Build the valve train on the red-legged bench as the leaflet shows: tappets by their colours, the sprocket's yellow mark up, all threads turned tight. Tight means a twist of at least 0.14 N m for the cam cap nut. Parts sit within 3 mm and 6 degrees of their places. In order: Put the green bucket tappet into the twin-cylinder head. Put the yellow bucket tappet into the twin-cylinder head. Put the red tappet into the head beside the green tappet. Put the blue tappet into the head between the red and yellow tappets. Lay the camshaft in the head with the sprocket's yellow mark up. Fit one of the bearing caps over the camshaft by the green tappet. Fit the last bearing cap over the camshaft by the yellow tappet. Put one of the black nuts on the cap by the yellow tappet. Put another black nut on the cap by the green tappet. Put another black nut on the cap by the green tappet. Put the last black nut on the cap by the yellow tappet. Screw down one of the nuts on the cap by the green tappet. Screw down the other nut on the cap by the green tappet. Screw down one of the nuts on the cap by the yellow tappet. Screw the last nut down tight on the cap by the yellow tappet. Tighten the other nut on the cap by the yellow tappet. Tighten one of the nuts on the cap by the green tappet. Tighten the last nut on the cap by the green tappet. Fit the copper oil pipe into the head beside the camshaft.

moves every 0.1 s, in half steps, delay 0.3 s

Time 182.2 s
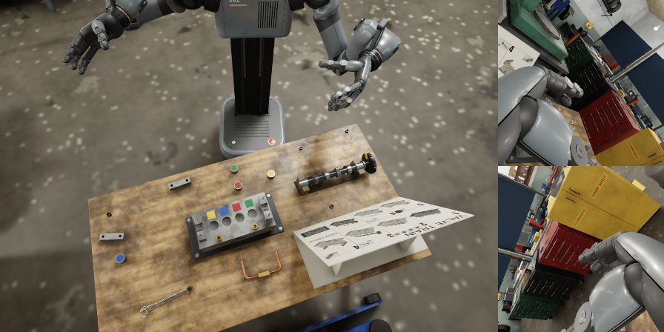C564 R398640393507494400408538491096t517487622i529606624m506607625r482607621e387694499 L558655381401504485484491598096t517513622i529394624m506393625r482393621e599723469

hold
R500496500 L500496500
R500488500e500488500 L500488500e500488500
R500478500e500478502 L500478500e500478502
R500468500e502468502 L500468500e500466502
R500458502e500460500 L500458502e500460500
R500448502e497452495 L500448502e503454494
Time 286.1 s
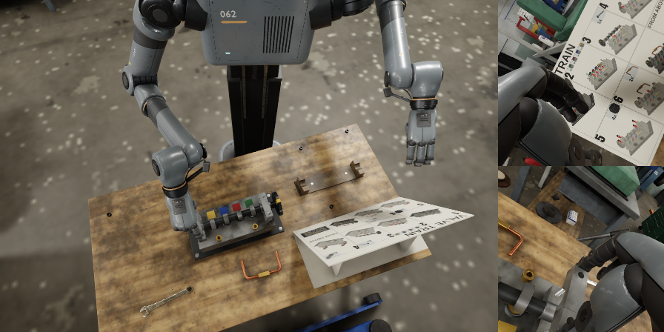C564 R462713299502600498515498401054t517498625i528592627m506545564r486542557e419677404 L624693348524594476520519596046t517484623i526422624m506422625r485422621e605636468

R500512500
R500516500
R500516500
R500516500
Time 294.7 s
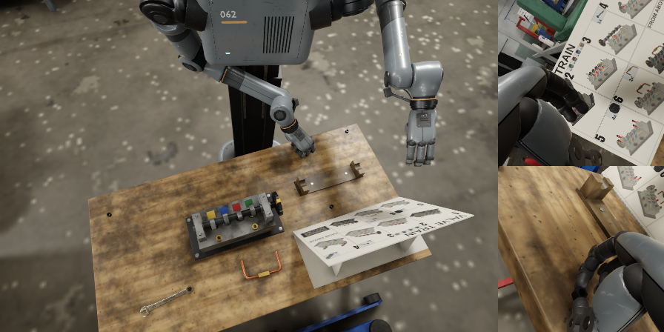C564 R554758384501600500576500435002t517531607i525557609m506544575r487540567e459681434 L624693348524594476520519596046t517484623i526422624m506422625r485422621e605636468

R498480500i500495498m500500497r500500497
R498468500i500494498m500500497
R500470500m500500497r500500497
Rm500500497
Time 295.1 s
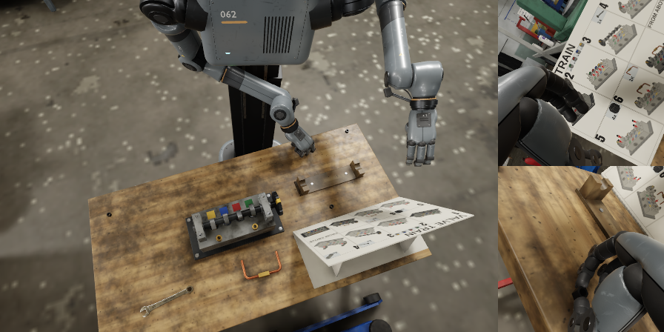C564 R554757385501600500576500435001t517533607i525557608m506544571r487540563e458681435 L624693348524594476520519596046t517484623i526422624m506422625r485422621e605636468

R500496500
Rm500500497r500501497
hold
R495488495
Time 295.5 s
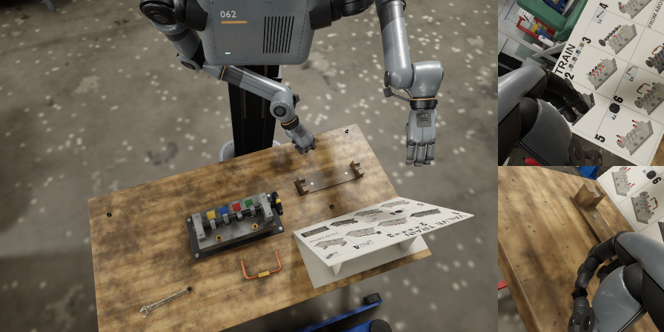C564 R554752385501600500576500435001t517533607i525557609m506544567r487540560e458681436 L624693348524594476520519596046t517484623i526422624m506422625r485422621e605636468

R486466485m500501498r500501499
R469444468
R448430448500502502500
R432428429
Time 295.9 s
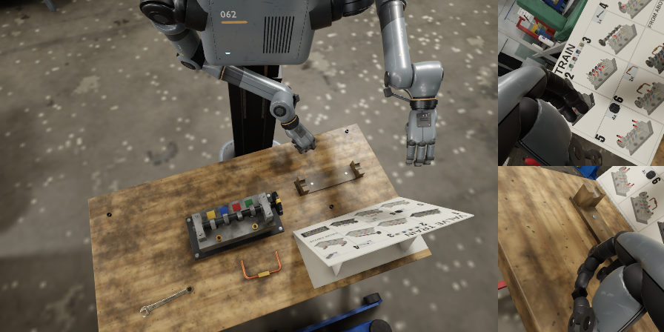C564 R553750384501600500576500435001t517533607i525557609m506544565r487541557e456681436 L624694348524594476520519596046t517484623i526422624m506422625r485422621e605636468

R421436419500502500500
R416444412500504500500
R413452407
R413460409
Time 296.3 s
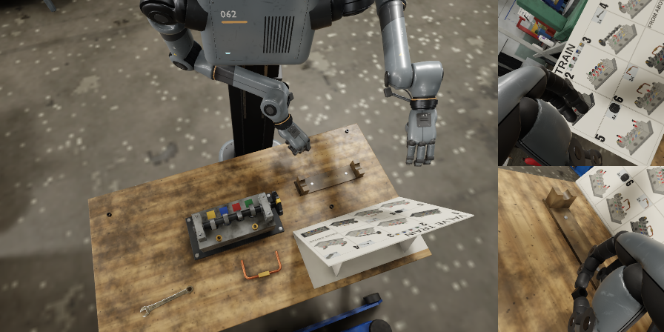C564 R544738374500600500575500434001t517533607i525557609m506545563r487542557e450681435 L624693348524594476520519596046t517484623i526422624m506422625r485422621e605636468

R411464407500502500500
R410468404500504500500
R411472407
R409476406500504502500
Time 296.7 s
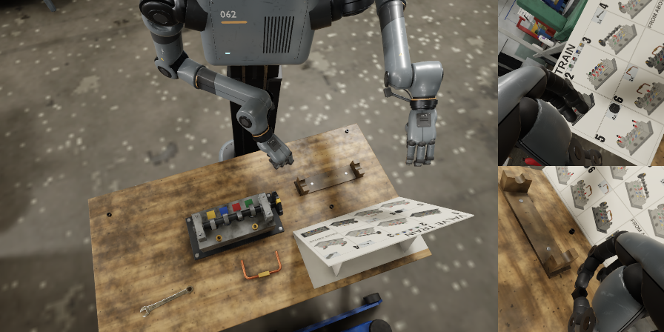C564 R526727355501600500574500433001t517533607i525557609m506545563r487542557e439682427 L624693348524594476520519596046t517484623i526422624m506422625r485422621e605636468

R408478404500504502500
R410482404500504500500
R410484404500504500500
R408486402
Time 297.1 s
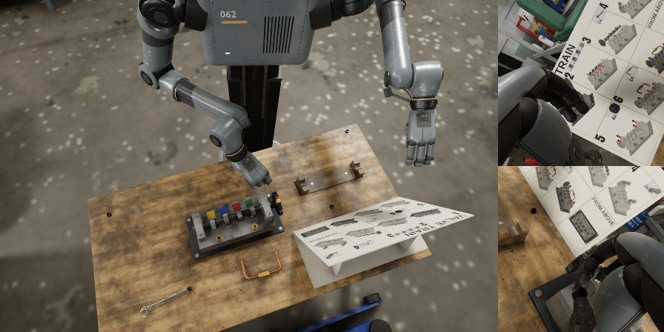C564 R506720334501600500573499431001t517533607i525557609m506545563r487542557e429681415 L624693348524594476520519596046t517484623i526422624m506422625r485422621e605636468

R410488402500502502500
R412492405500504502500
R413494409500504500500
R426504424
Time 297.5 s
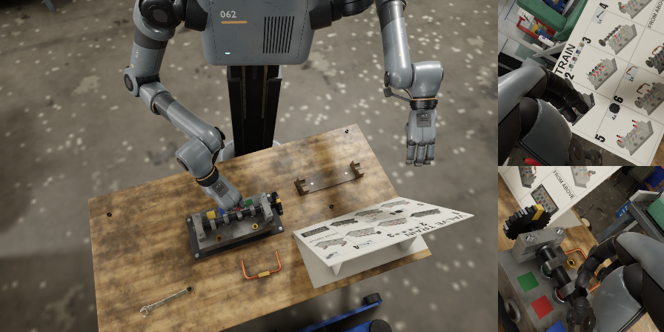C564 R484716311501600500571499430001t517533607i525557609m506545563r487542557e418676400 L624693348524594476520519596046t517484623i526422624m506422625r485422621e605636468

R450518448
R476522475
R491512492
hold
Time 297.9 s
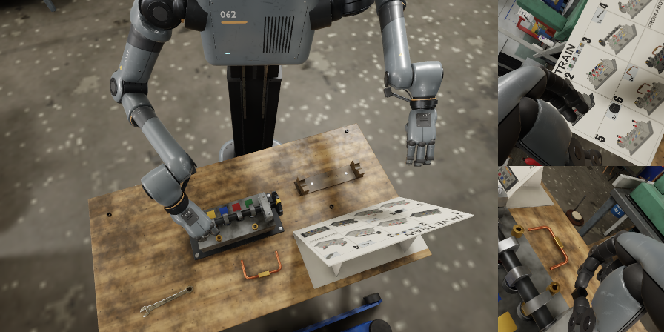C564 R467716293501600500570499428001t517533607i525557609m506545563r487542557e414672390 L624693347524594476520519596046t517484623i526422624m506422625r485422621e605636468

hold
hold
R499506504500500498500
R497510506501500496500
